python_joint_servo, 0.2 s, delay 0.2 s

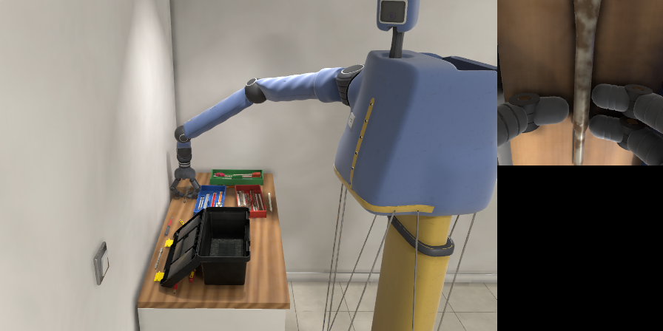R joints 70 59 -106 56 -56 9 -80, 732 -782 2, 0 0 -100, -99 16 0, 19, tips 0 -22 158, 15 19 159, -15 19 159. Torso joints 904. Base. Camera 718 1294 1061, -14 -91 -39, -99 15 1
arm.servo_j([1.223, 1.025, -1.845, 0.972, -0.983, 0.149, -1.392])
arm.gripper.move(0.019)
arm.move_thumb(0.000, -0.022, 0.158)
arm.move_index(0.015, 0.019, 0.159)
arm.move_middle(-0.015, 0.019, 0.159)
torso.move(0.904)
base.move(0.000, 0.000, 0.000)

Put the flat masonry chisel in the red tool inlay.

arm.servo_j([1.227, 1.032, -1.843, 0.986, -0.986, 0.142, -1.387])
arm.gripper.move(0.007)
arm.move_thumb(0.000, -0.015, 0.159)
arm.move_index(0.015, 0.013, 0.160)
arm.move_middle(-0.015, 0.014, 0.160)
